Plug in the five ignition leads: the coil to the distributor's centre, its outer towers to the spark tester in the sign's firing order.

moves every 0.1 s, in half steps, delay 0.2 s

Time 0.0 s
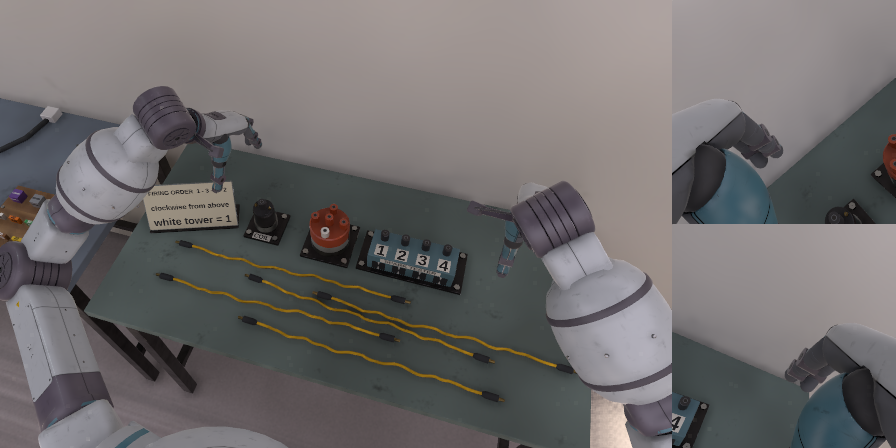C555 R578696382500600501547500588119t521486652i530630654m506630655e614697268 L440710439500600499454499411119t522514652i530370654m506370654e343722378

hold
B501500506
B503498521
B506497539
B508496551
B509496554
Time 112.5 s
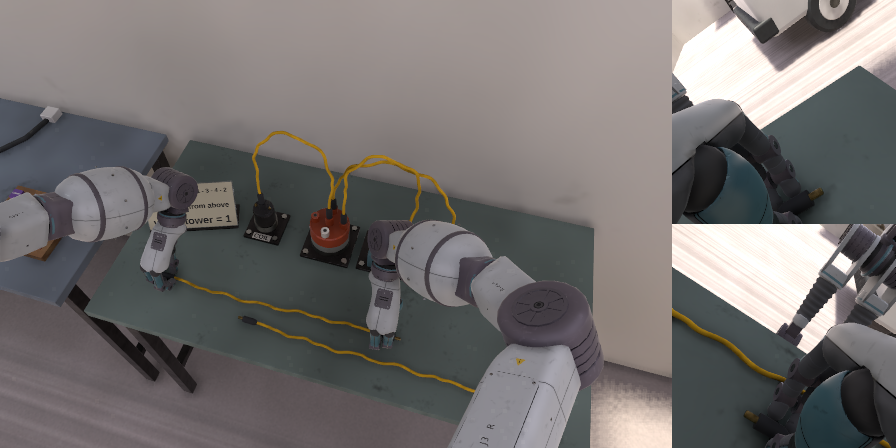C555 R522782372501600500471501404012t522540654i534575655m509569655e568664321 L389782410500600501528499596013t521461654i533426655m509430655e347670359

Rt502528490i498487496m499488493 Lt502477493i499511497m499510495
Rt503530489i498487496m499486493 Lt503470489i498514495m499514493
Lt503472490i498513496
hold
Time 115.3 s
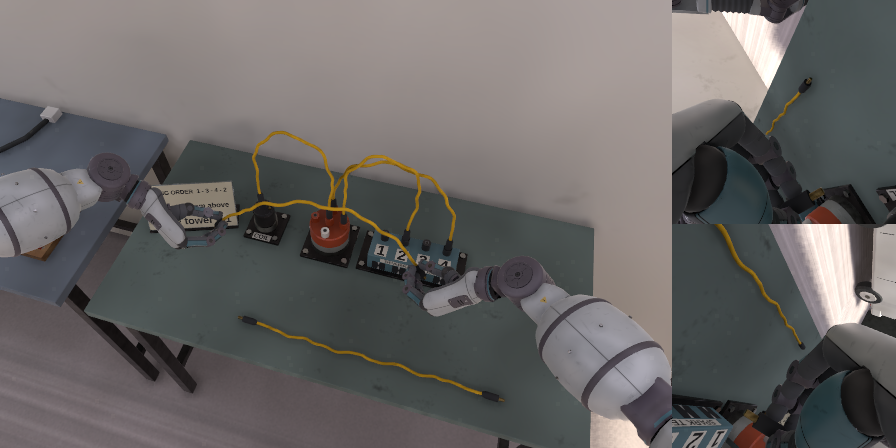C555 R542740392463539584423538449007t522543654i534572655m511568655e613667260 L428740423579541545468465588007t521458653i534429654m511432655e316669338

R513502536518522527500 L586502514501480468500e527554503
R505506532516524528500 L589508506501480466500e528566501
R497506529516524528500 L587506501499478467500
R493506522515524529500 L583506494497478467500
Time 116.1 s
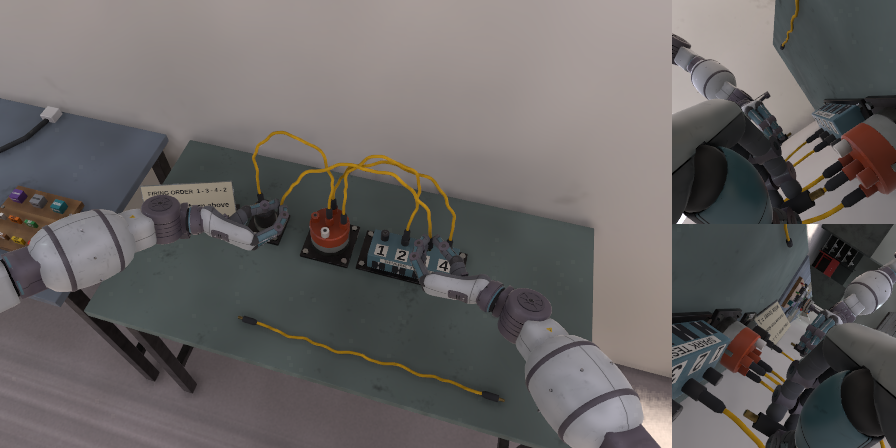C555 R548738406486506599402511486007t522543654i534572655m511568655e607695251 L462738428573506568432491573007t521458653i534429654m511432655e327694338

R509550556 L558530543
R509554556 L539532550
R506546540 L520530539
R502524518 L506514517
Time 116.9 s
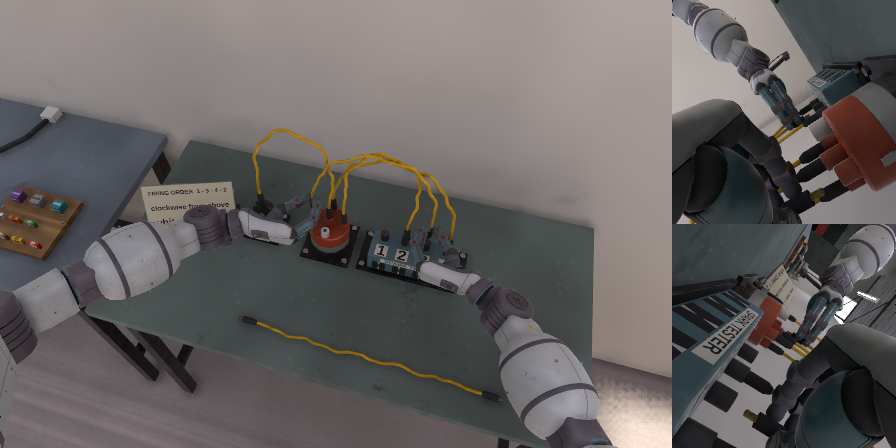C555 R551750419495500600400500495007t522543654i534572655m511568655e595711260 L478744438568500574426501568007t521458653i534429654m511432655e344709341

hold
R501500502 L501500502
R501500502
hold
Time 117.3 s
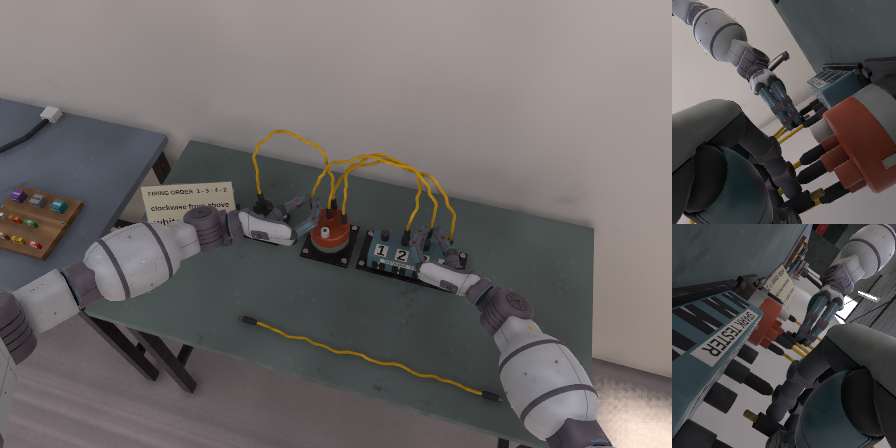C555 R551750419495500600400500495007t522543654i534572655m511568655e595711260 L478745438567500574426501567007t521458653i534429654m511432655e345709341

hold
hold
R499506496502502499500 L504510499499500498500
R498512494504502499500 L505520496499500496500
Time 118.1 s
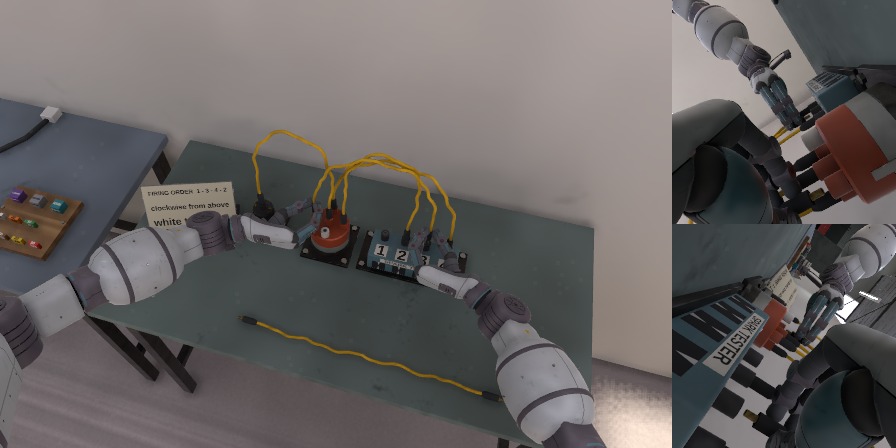C555 R551752418496499600400501496007t522543654i534572655m511568655e594713259 L479748438567499574426502567007t521458653i534429654m511432655e346712340

hold
hold
hold
hold
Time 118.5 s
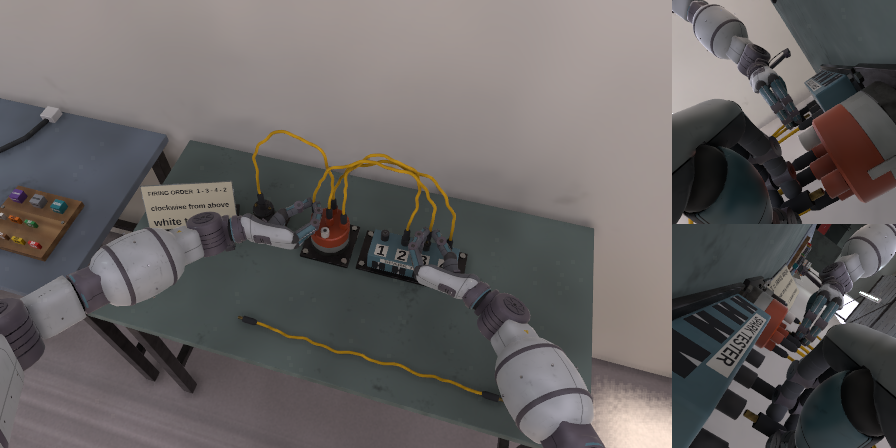C555 R551753419496499600400501496007t522543654i534572655m511568655e594713259 L479749438567499574426502567007t521458653i534429654m511432655e347713340

R499500498
L499498498
R499498498
hold
hold
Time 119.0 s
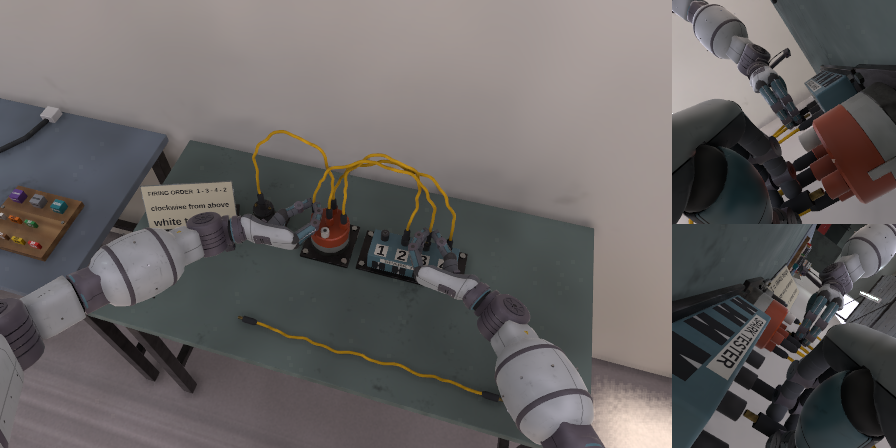C555 R551753418496499600400501496007t522543654i534572655m511568655e594713259 L479749437567499574426502567007t521458653i534429654m511432655e347713340

hold
R501504502 L500504500
R501506502 L501506502
R501508502 L501506502
R501506502500502500500 L500506500500502500500
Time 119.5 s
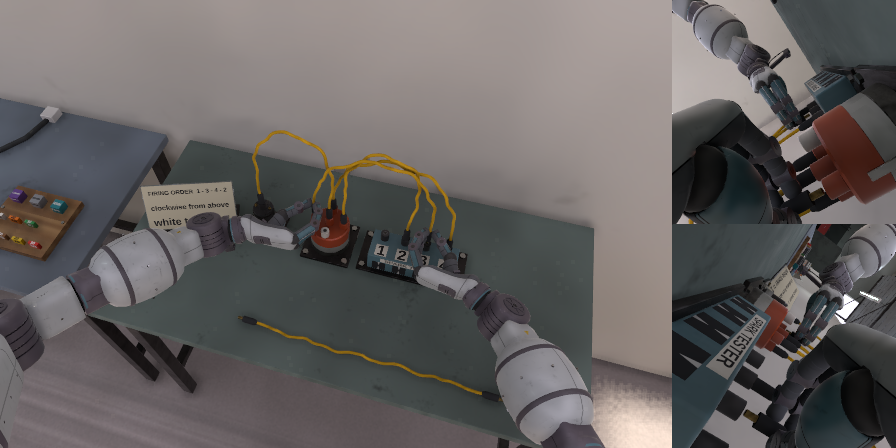C555 R551753418496499600400501496007t522543654i534572655m511568655e594713259 L479749437567499574426502567007t521458653i534429654m511432655e347713340

R496508501500510500500 L498508501500510500500
R494510500500516500500 L497510503500518500500
R498514501500504500500e497506499 L501512502500504500500t503475491i498511496m497513494
R505516502500490500500e504486518 L504514501498488501500t503477493i498509497m497512495
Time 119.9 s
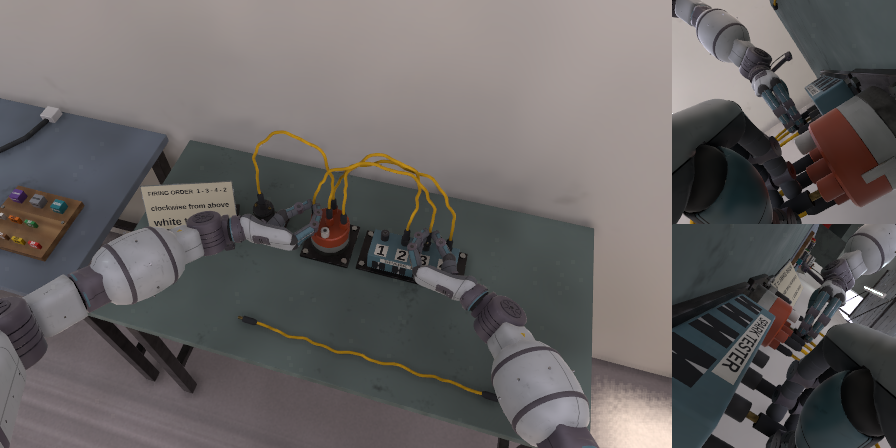C555 R551754419500499600400501500007t521543654i534572655m511568655e593715259 L478750438571499571429502571007t521458653i534429654m511432655e348713340

R506516504500498500500 L501516504498496501500t503475491i498511496m498513494
R502518506498512501500 L495516510498512501500t505472490i498512496m499515493
R504518505498502501500 L496518508498502501500
R510512505499488498500 L502510506501486502500
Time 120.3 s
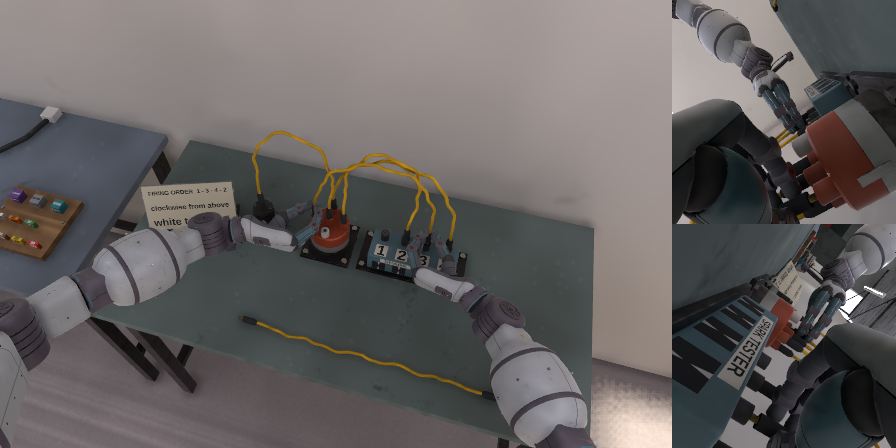C555 R551756418501498600400501501007t521543654i534571655m510569656e592715259 L479751438571498570430503571007t519457653i534430654m509431656e349713340

R510512505497488499500 L501512504501486502500m498516492
hold
hold
hold
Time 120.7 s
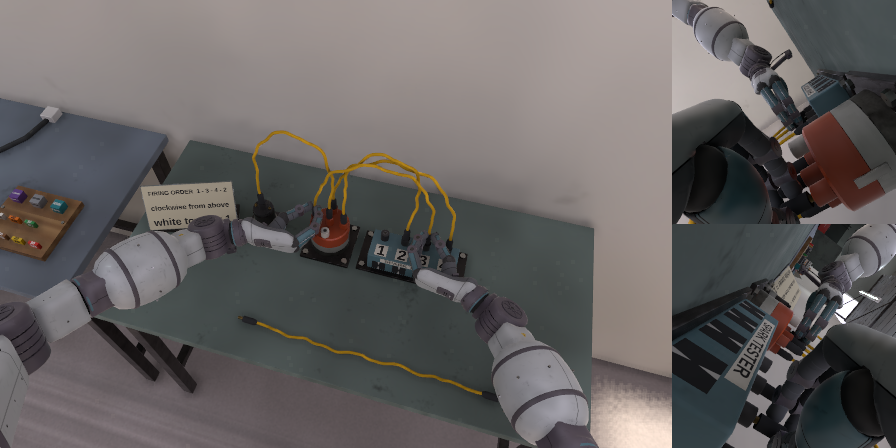C555 R551756419496498600400501496007t521543654i534572655m510569656e592715261 L479752437568498574427502568007t520457653i534430655m510431656e349715339

R503506501t503526491i498489496m498487493 L499504503t504474491i497511496m498514493
R499500498500500500500t502515495i499495498m498495496 L500500500500500500500t503486496i498504498m498505496
R501498502498500501500t501502498i500502499m499504498 L501498504501500502500t502498499i499497500m499496498
R500498506t501497500i500504500m499507499 L502496506t502503500i500494500m499493499
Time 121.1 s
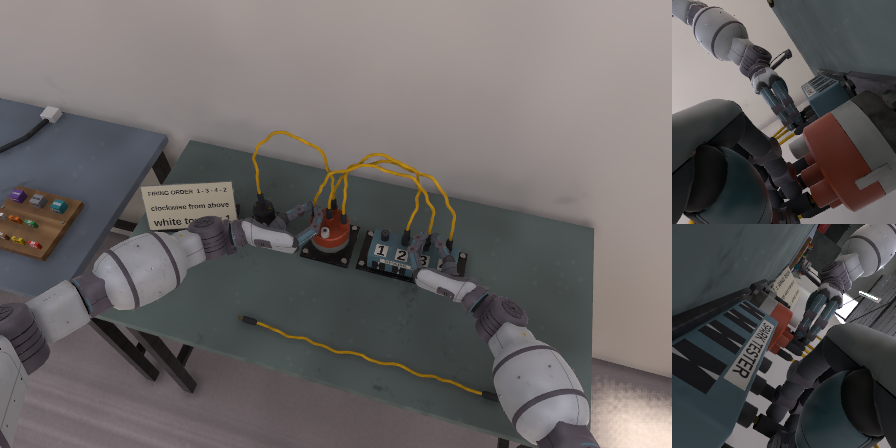C555 R551756418496498600400501496007t521543654i534571655m510569656e592715261 L479752437568498574426502568007t520457653i534430655m510431656e349715339

R501496510498500501500t501497500i500504500m500506499 L501494510501498504500i500495500m500493499e500484511
R503498509t501497500 L504496511499498504500t502503500i500496500
R502500506498500501500m500501500 L503498508i500498500m500498500
Ri500499500 Lt500501500i501500500
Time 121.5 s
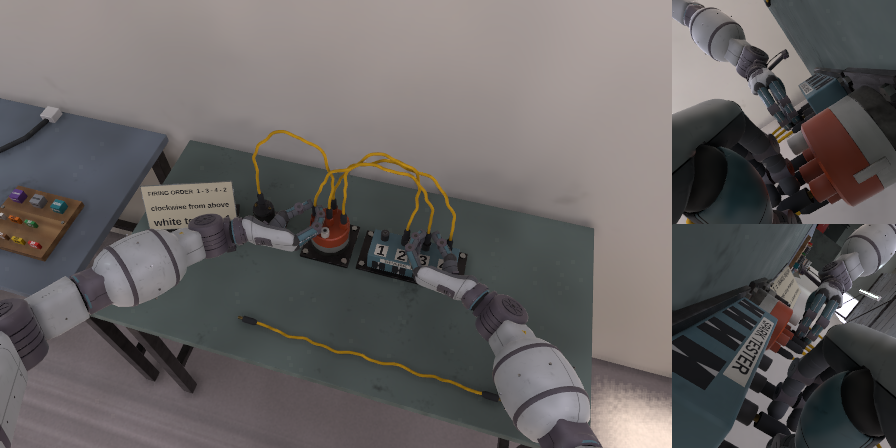C555 R551755420496499600400500496015t521541653i534576655m509575654e593714261 L479751439567499574426500567016t521460653i533424655m509424654e348714340

R500502500t500501500 Li500501500m500501500
Lt499500500i500501500
hold
Ri500498500m500499500 Lt500497500i500502500m500501500
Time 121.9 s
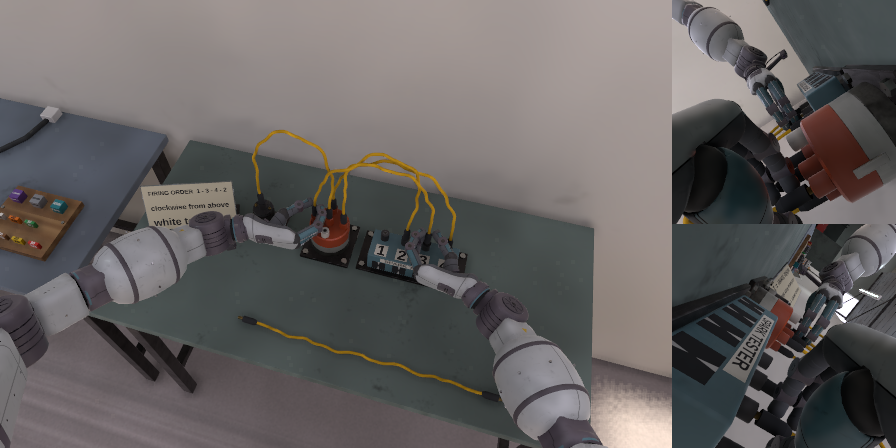C555 R551755420496500600400500496016t522540653i534576655m509576654e593714262 L479751439567500574426500567018t522461653i534423655m509423654e348712341

Rt500504500i500495500m500496500 Lt500495500i500505500m500504500
Ri500499500 Lt500495500i500505500m500504500
Rt500499500m500496500 Lt500495500i500500499m500505500
Rm500495500 Lt500500499i500499499m500505500
Lm500505500
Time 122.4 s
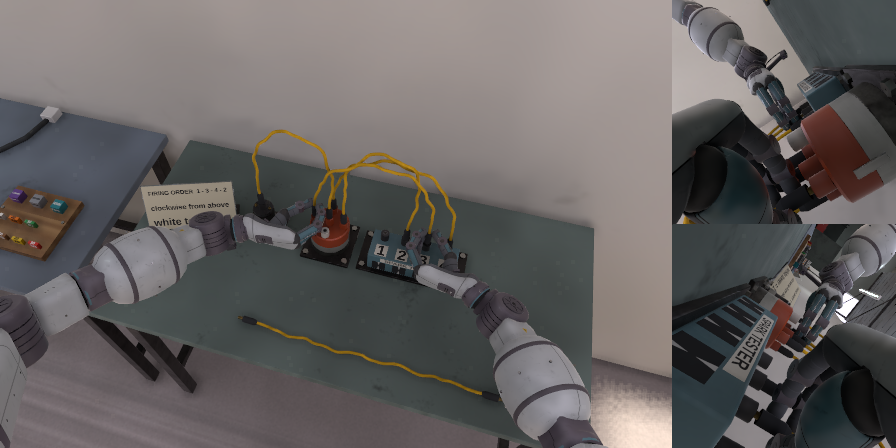C555 R551755420496500600400500496012t522541653i534574655m509573654e593714262 L479751439567500574426500567012t521458654i534425655m509426654e348712341

Rm500495500 Lt501489497i499507499m499503498
Rt500502500i499498500m499500500 Lt503473491i498514496m499509495
Rt501515496i499493498m499495497 Lt503468488i497516495m499511493
Rt502521494i498490497m499492496 Lm499512494
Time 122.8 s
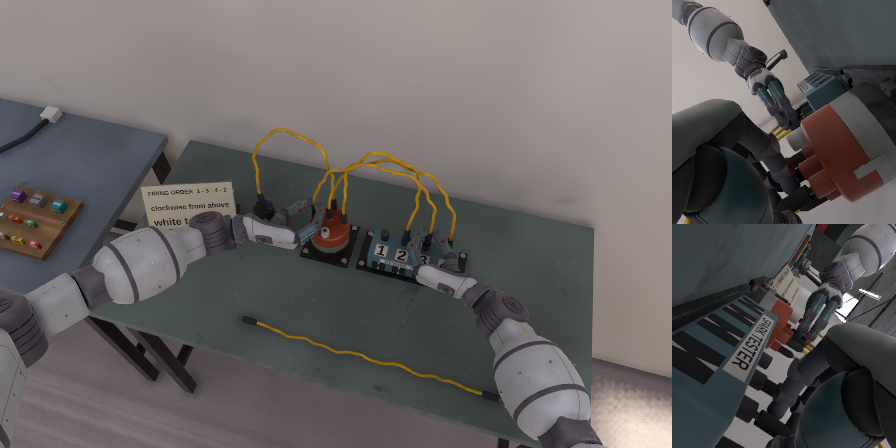C555 R551755420496500600400500496013t521539653i534575655m509569655e593714262 L479751439567500574426500567011t521459653i534425654m509430654e348712341

R500502500500502500500t502522493i498490496m499490495 L498504501500504500500t504470488
R497508503500516500500t503525492i498488496m499489495 L497508503501518502500t504470488i498516494
R497512503500524500500t503528489i498486495m499487494 L496514508501524502500t504468486m499513493
R503516503500504500500t504530488i498485495m499486493 L498518507500502500500t505465485i497518493m499515492
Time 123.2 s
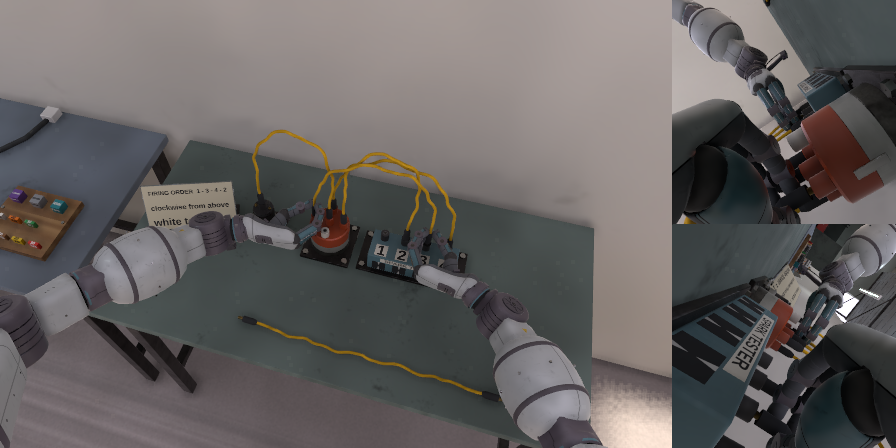C555 R552755420498500600400500498009t521542653i533573654m509569654e592715260 L479751439569500572428500569008t521455653i533426655m509429654e350711343

R512522504498484501500t505534486i497483494m499483492 L499522504498484501500t506462482i496520492m499517491
R509526507498498501500t505537483i497481492m498482490 L496528508499498503500t506461482
R505528509497516499500t506539482i496479491m498480489 L492530513499514503500i497521492
R506530506497502499500 L496530512499500503500m497518491
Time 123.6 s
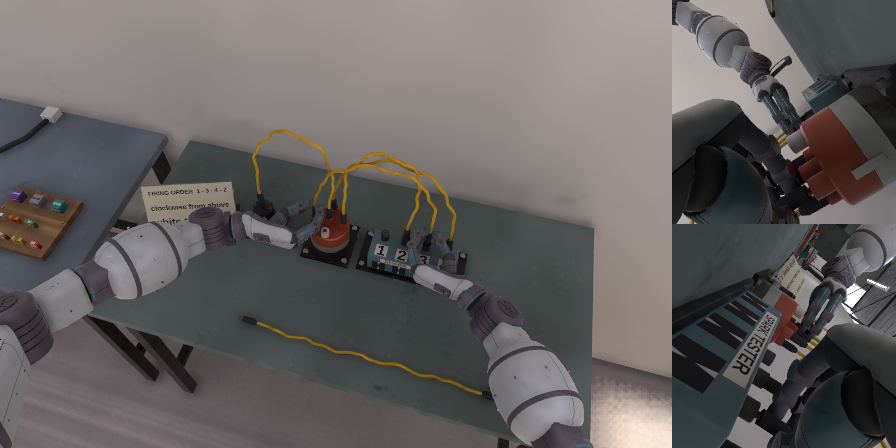C555 R552756420500499600400499500008t521543653i534573655m509569654e591716261 L479752439571499571429500571007t520455653i534426655m509429654e351712343

R513526506497482499500 L499528509499480503500
R515522505497484499500 L498524507499480503500
hold
hold
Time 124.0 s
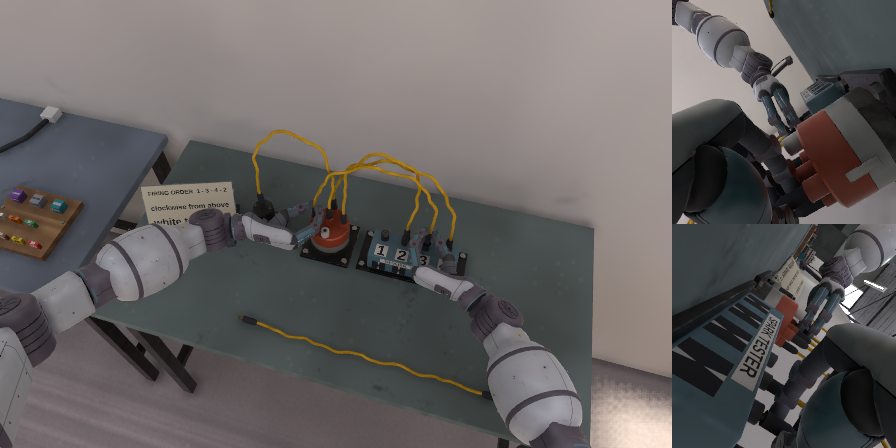C555 R552757420498498600400499498006t517544652i532573655m502568654e590716262 L479753439570498571429501570007t519454653i535426655m508429654e352713342

R506520506495502498500
R506520504495516498500
R505520502497524499500
R509524501497506499500e499504492
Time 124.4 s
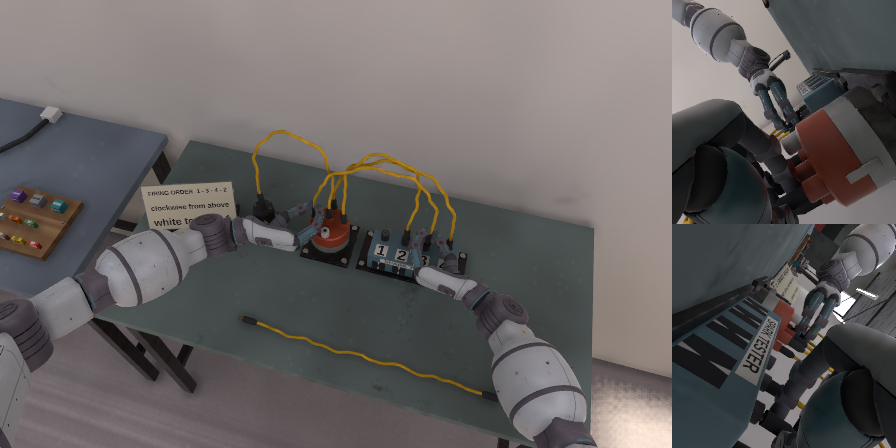C555 R552757420496499600400499496006t517544652i532574655m502568654e591715263 L479753439568498574426501568007t519455653i535426655m507429654e351714341

R514528504497486499500e507478521
R512532509497498499500
R506534511497516497500
R508532512495504498500
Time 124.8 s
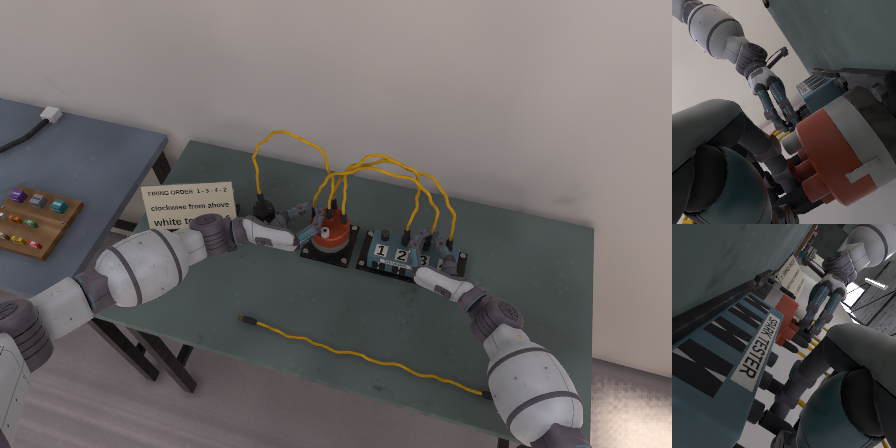C555 R552757420500498600400499500006t518545652i532574655m502568654e591716262 L479753439568498574426501568007t519454653i535426655m507429654e351714341

R516530515496484499500
R517528513496482499500
R514528510
R512528509
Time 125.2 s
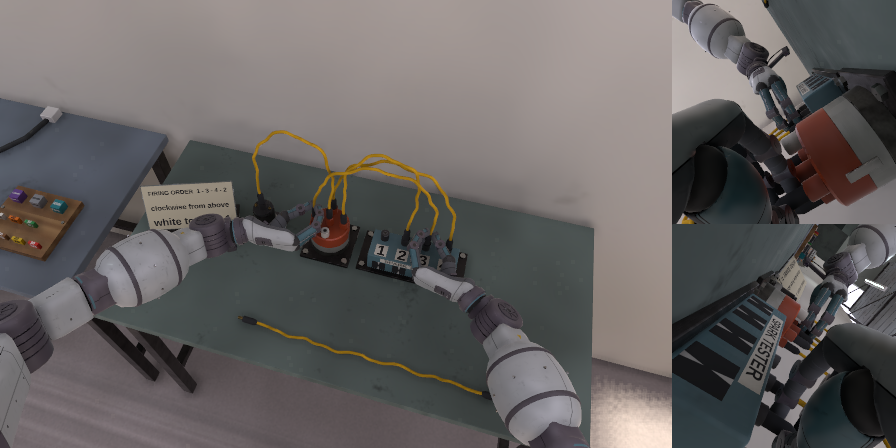C555 R552758420499498600400499499006t517545652i532574655m501568654e590716263 L479753439568498574426501568007t520455653i535426655m507429654e351714341

hold
hold
R510530509495510498500 L496526514499508504500
R508532510495516498500 L495530517499514504500
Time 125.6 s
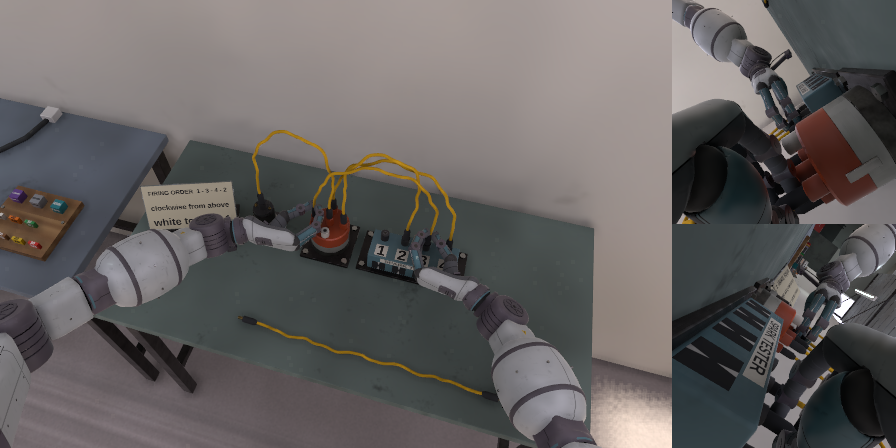C555 R552758420495498600400499495006t517546652i532575655m501569654e590715264 L479753439568498574426501568007t520454653i535426655m507429654e351714341

R510532511495506498500 L496530514498502505500
R514530510495490498500 L500530511498488505500
R511524507 L500522506499488504500
R506516504496496499500 L499514504
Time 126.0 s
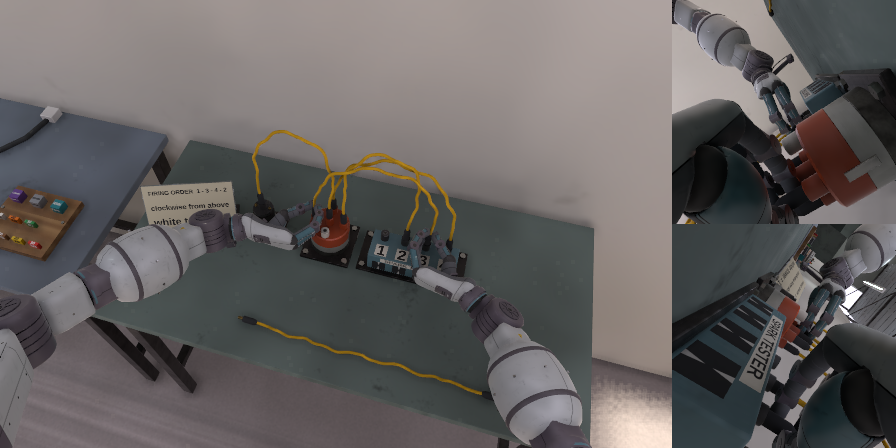C555 R552758420499499600400499499006t517546652i532575655m501569654e590717262 L479753439570498571429501570007t519454653i535425655m507429654e353713343

R503508501 L501508502
R499502498497500499500 L500502500499498503500
R499500498 L499498498
R500500500 L500498500
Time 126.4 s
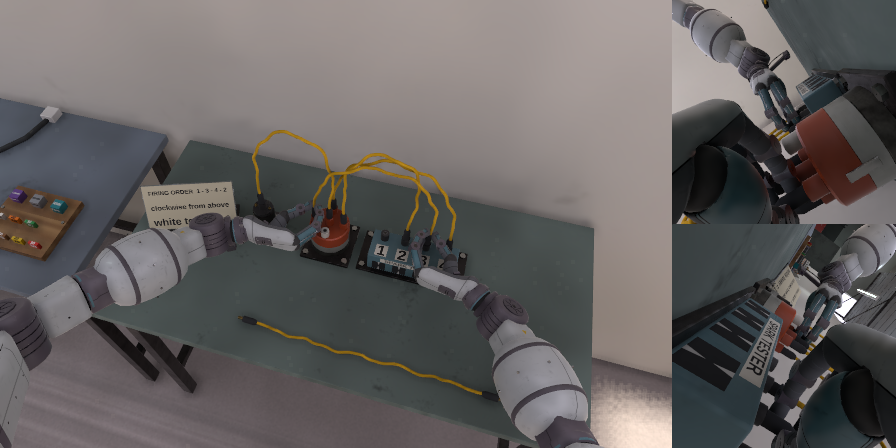C555 R552758420496500600400499496006t518545652i532575655m502568654e592715263 L479753439568499574426500568007t520455653i535426655m507429654e350714341

R500504500 L500502500
R499508498 L500508500
R499510498
hold
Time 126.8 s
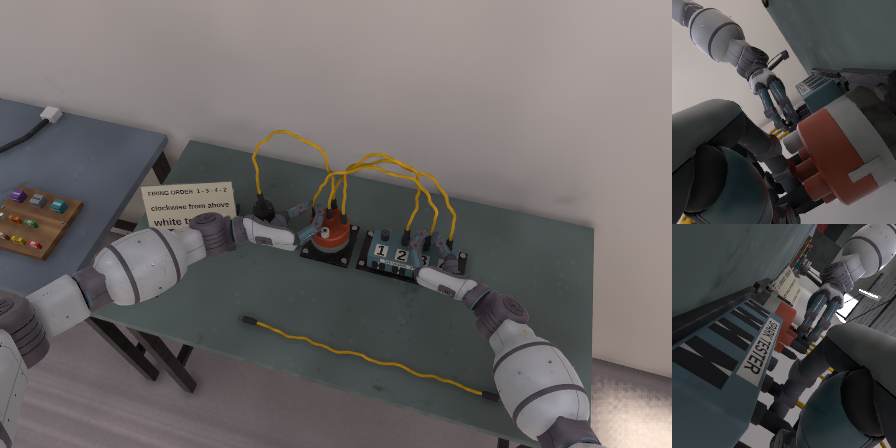C555 R552758420496500600400500496006t519545652i532574655m502568654e592714262 L479753439567500574426500567007t521454653i536426655m508429654e349713341

hold
Rt506533485i498480492m505483491 Lt505464484i495520492m500516492
Rt504518494i499488496m506492496 Lt503480492i497511496m500507496
Rt503501500i501498499m506503500 Lt501499499i498501499m501498500
Rt502495501i501502499m504508500 Lt500506500i499498499m500494500
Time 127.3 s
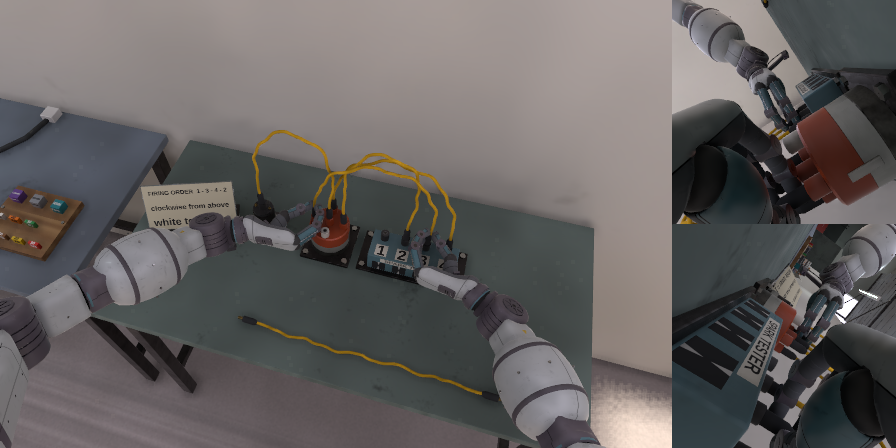C555 R552757420496500600400500496006t519545652i533574655m503568654e592714262 L479753439567500574426500567007t521455653i535426655m509429654e349713341

Rt501494501m502508500 Lt500507500m501494500
Rt501495501i500501499m502507500 Li499499500
Rt501496501i500501500m501503500 Lm500499500
Rm500499500 Lt500500501i499500500
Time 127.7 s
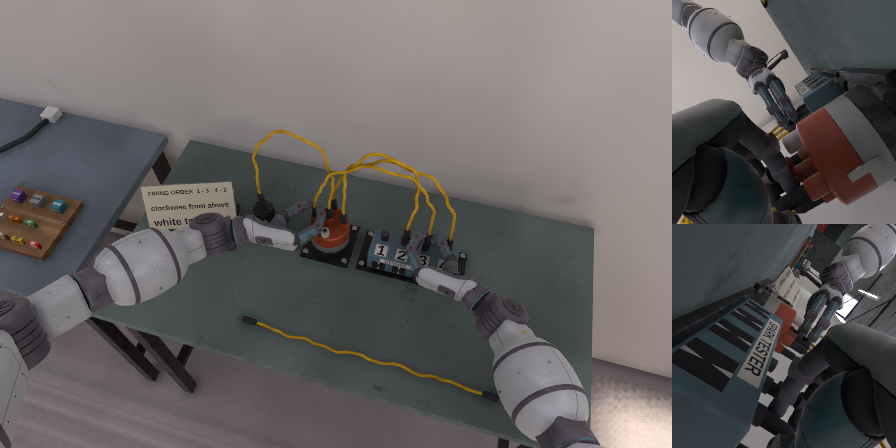C555 R552758420496500600400500496017t521540653i534576654m509577654e592714262 L479753439567500574426500567018t521461653i534423654m509423654e349713341

R502502495i500500501m500498500 L496504495
R502496487t502498500 L492498490t500499500
R502488476t501498500 L487490481i500501500
R501486466t500499500 L480486473
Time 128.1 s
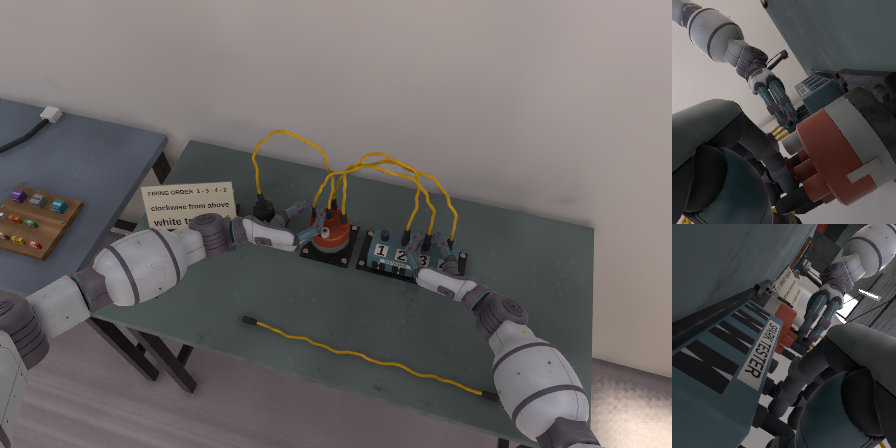C555 R552758419496500600400500496018t522539653i534577655m509577654e592714262 L478753439567500574426500567019t521461654i533422655m509423654e349713340

R500484458t499501500 L472484470
R501478455t499502500e528480460 L471480466
R501478466 L477480472
R500492483 L489492487
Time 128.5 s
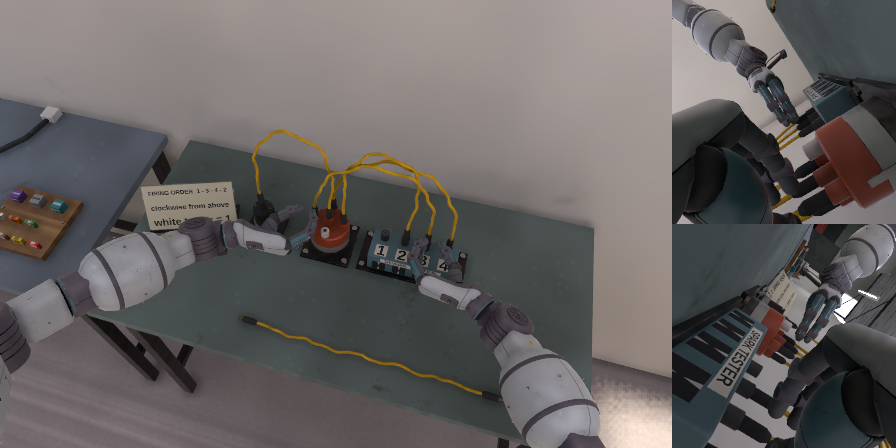C555 R552754412496500600400500496019t522538653i534577655m509577654e596712255 L474749433567500574426500567018t521461653i533423655m509423654e342711337

R499504496
hold
hold
L499502498
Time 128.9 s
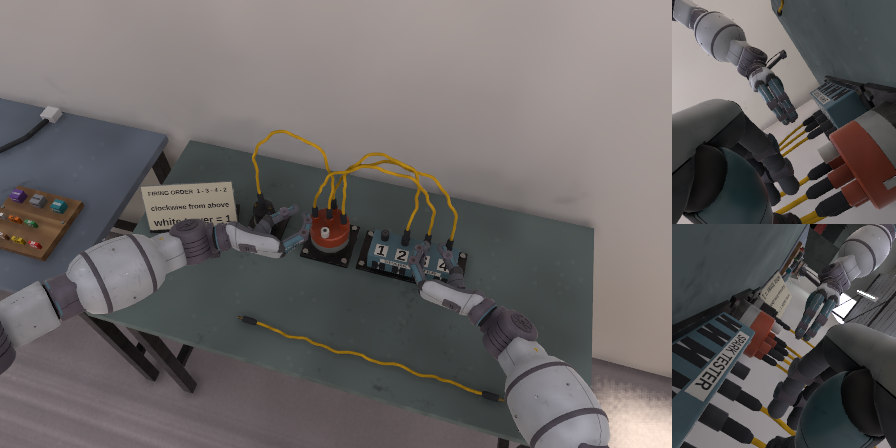C555 R552751409496500600400500496017t521539653i534577655m509577654e599710251 L472747431567500574426500567018t521461653i533423655m509423654e337710335

hold
R499502498 L499502496
hold
hold
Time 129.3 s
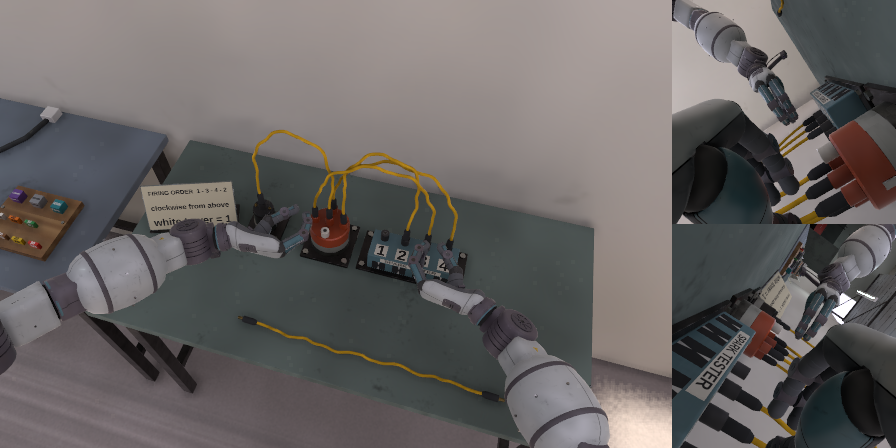C555 R552751409496500600400500496017t521539653i534577655m509577654e599710251 L471747431567500574426500567018t521461653i533423655m509423654e337710335

hold
hold
R501498478497494492500t500499500i500501500m500502500 L493500481503506508500t500501500i501498500m500499500e484472508
R500496458494486483500 L485498465506514517500e469446513
R505486447491480476500 L481492458507518525500
